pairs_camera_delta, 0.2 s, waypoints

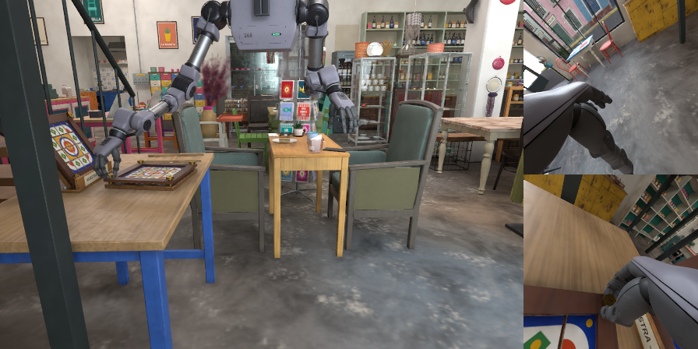R -566 -1 1245, 1 96 27, -58 22 -79, 18, tips 13 28 125, 22 60 125, 5 63 125, -12 43 56, -28 41 50. L 295 -179 1291, 1 96 27, -36 -25 90, 96, tips 15 12 123, 26 -105 124, 5 -106 125, -16 -106 122, -40 -102 103. Base. Camera 1162, -1 -96 -27

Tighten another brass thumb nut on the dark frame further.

R: position x=-1 y=-1 z=+2 rotation rx=+0.0 ry=+1.4 rz=+0.4 grip=-15 thumb thumb_x=+8 thumb_y=+33 thumb_z=-13 index index_x=-1 index_y=-17 index_z=-7 middle middle_x=+0 middle_y=-16 middle_z=-8 ring ring_x=+0 ring_y=+0 ring_z=+0 little little_x=+0 little_y=+0 little_z=+0 | L: position x=-1 y=+0 z=+1 index index_x=+0 index_y=+0 index_z=+0 middle middle_x=+0 middle_y=+0 middle_z=+0
